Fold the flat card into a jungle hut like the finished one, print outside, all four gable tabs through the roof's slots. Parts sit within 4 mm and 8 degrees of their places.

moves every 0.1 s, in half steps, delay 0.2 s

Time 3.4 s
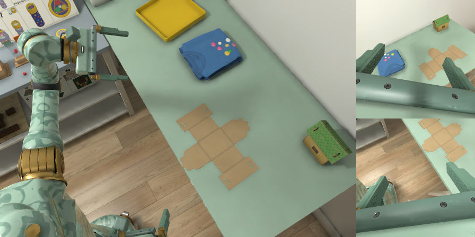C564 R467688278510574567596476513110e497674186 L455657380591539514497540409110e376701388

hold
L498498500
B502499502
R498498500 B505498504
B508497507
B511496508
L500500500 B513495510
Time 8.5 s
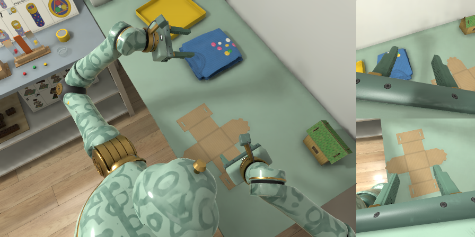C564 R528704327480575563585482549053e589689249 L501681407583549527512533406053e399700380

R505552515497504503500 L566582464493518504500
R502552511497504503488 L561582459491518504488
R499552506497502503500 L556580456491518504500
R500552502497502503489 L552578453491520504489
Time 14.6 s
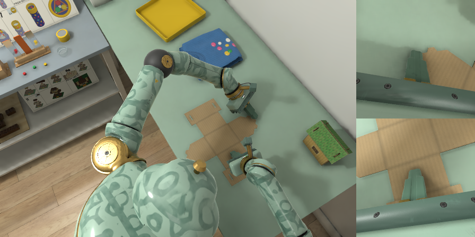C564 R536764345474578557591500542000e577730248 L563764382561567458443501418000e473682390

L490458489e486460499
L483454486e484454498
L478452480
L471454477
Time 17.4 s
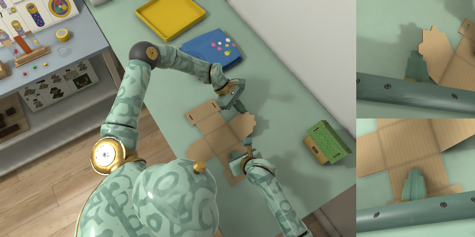C564 R536764345474578557591500542000e577730248 L551756382561566456441500419000e463675393

L445478456495520495500e456484502
L449482453495520495500
L453494456495518495500
L451504462495518495500
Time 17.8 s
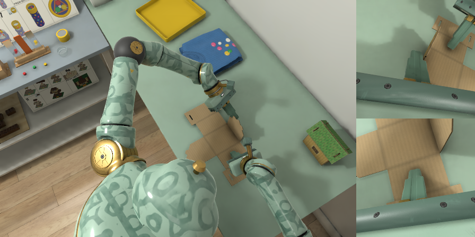C564 R536764345474578557591500542000e577730247 L540750374557563447432500427000e453671394

L452518466495514497500
L458526470496508499500
L466534478498504500500
L473536485
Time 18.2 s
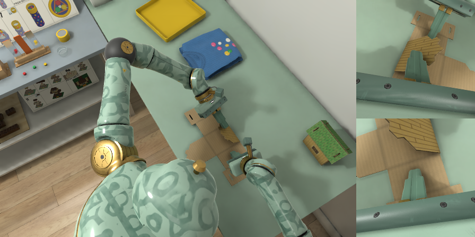C564 R536764345474578557591500542000e577730248 L529752366553559439424500435000e445672394

L482532490
L487526493
L493520496
L497516497
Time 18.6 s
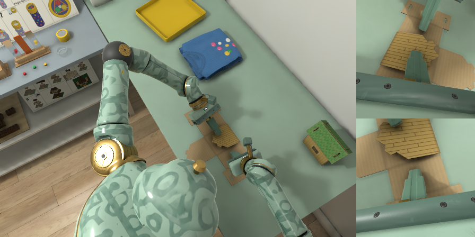C564 R536764345474578557591500542000e577730248 L524759363552559438424500436000e442677395

L500508500
hold
hold
hold
hold
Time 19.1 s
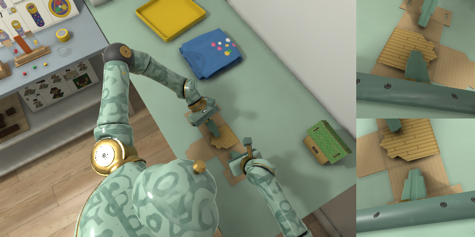C564 R536764345474578557591500542000e577730248 L524761363552558438424500436000e442679395

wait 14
L508482510
L516462520
L524452530
L527456535
L528466546
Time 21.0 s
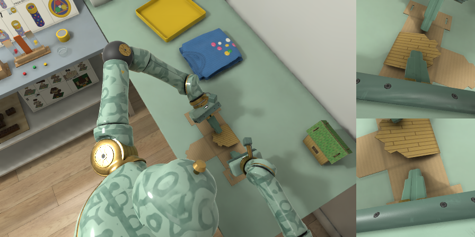C564 R536764345474578557591500542000e577730248 L526756366552559438424500436000e442676395

L525478551
L511490550
L497498540
L480502522
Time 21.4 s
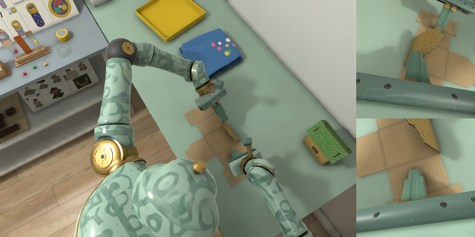C564 R536764345474578557591500542000e577730248 L531750375552559438423500436000e446673395

L467504500
L453504474500504500500e464492498
L440504457500506500500
L430506447498510500500
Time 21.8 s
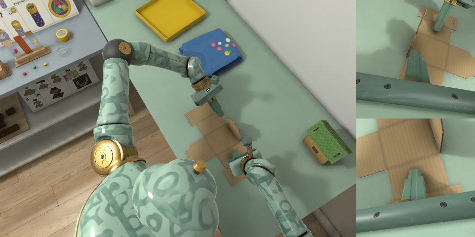C564 R536764345474578557591500542000e577730248 L526750378552559438423500436000e443674395

L427508442498514500500
L432510439498514500500
L439514436498514500500
L444520431498516500500
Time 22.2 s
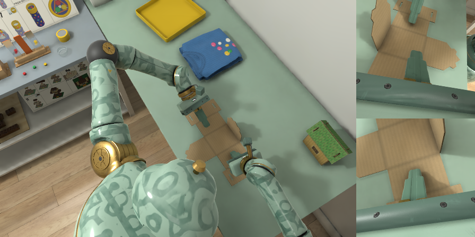C564 R536764345474578557591500542000e577729247 L511752367548558434419501442000e432673394

L449526428500516500500e487506495
L450528425500514500500
L451526427498514500500
L459522439498510500500
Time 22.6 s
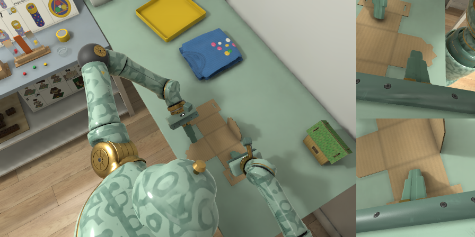C564 R536764345474578557591500542000e577730248 L499757353541558429413500450000e424675392

L469516456
L483508477
hold
hold
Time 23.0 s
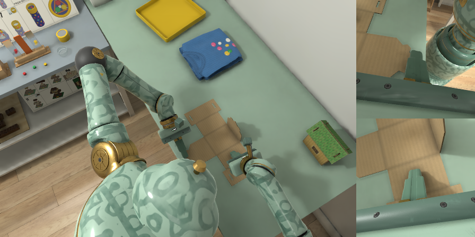C564 R536764345474578557591500542000e577730248 L491761341537557427411500455000e421677392

L502500500
hold
hold
L500506502500502500500
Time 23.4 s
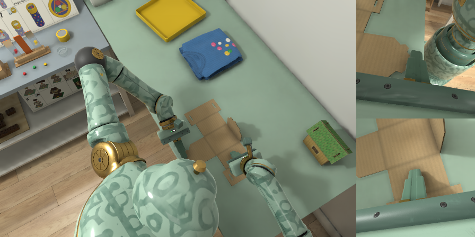C564 R536764345474578557591500542000e577730248 L491761341537557427411500455000e421678392

L497514505
R500514498 L497516505
L497512503
L500512502
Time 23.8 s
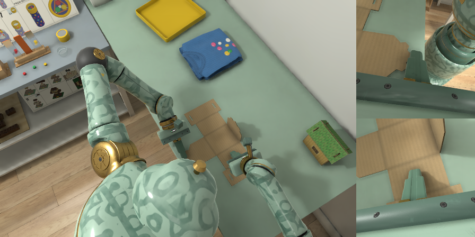C564 R536764345474578557591500542000e577730248 L491763342536557426410500456000e422678392

L502512500
L508508502
L514506501
L514504501
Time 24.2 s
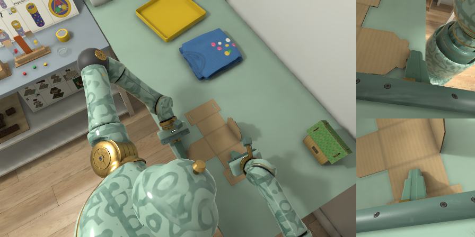C564 R536764345474578557591499542000e577730247 L490764342536557426410500456000e422680392

L512502501
L511496498
L509490498
L510478500
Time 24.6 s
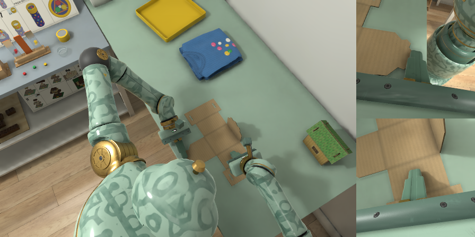C564 R536764345474578557591499542000e577730247 L491764342535557426410499457000e424680393

L510468502
L515458506
L521452509e497468493
L528450513e505466495
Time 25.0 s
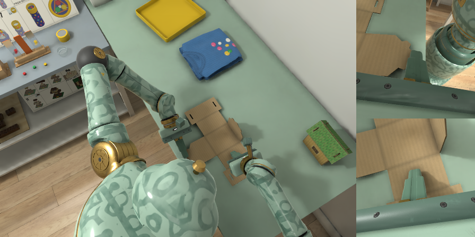C564 R537764345475578557591499542000e577730247 L492759342535557426410499456000e423677392

L533452518e509472496
L540456522e511478498
L542464522
L531480516502500499500
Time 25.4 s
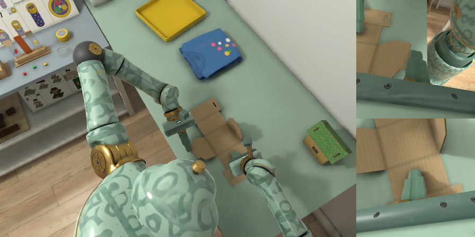C564 R537764345475578557591499542000e577730247 L497749345535557426410499456000e423670391

hold
hold
hold
R496512499 L482506514
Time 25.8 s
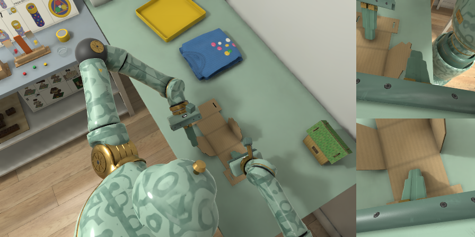C564 R537764345475578557591499542000e577730247 L501745347535557426410500457000e425667391

L461512528
L454534530
L457558525
L472574516
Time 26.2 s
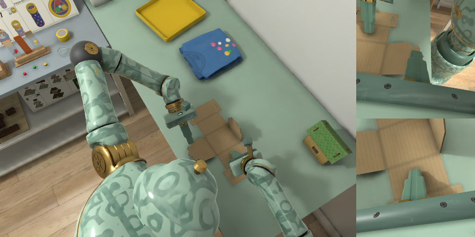C564 R537764345475578557591499542000e577730247 L496746351536557426410500456000e421669390

L486576507
L500558492
L508532481
L513510478500498500500
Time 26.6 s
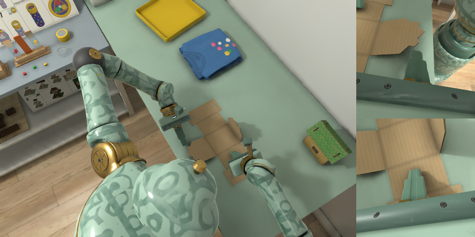C564 R537764345475578557591499542000e577729247 L491761354536557426410500457000e420677391

L514496483
L516482493
L521470505
L529460515502498500500e512474501
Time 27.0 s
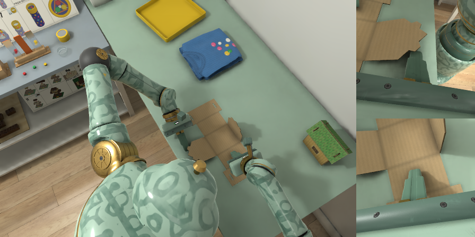C564 R537764345475578557591499542000e577729248 L494763349536557426410500456000e424679393

L540456524500494500500e515472499
L550460530500492500500
L556470534500490500500
L558478534502488500500
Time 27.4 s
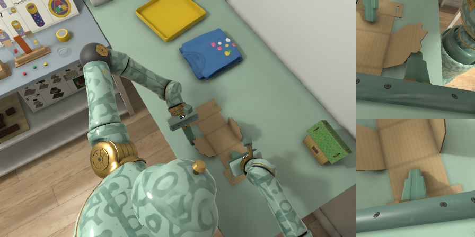C564 R537764345475578557591499542000e576729247 L501755353538558428411500454000e426674393

L556486532501488502500
L557496530502488500500
L555506529500490500500
L549518528500492500500
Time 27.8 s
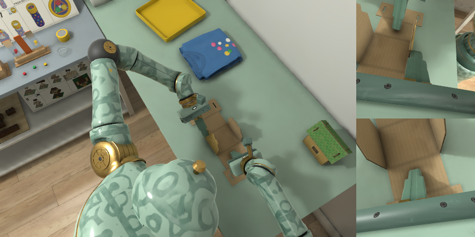C564 R537764345475578557591499542000e577729247 L513750360543559431415500447000e433672393

L544528525
L534532520502496499500
L525534518
L515532514
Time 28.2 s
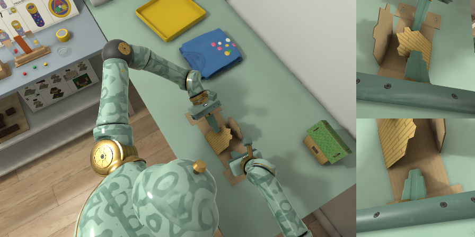C564 R537764345475578557591499542000e577729247 L524755364545559433417499444000e443674395

L510528509
L507520504
L503514503
hold
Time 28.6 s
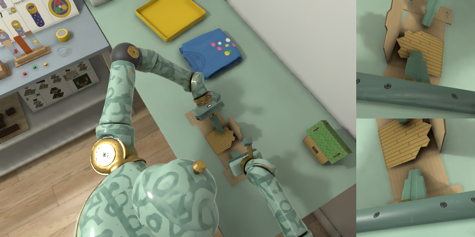C564 R537764345475578557591499542000e577729247 L527761367546559434418500443000e448679395

hold
hold
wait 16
L491488496
L482468490
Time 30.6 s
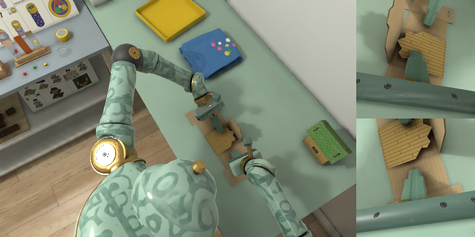C564 R537764345475578557591499542000e576729247 L528761367547558434418501443000e449680396

L475456486
L468458486
L463466491
R498510500 L458474494
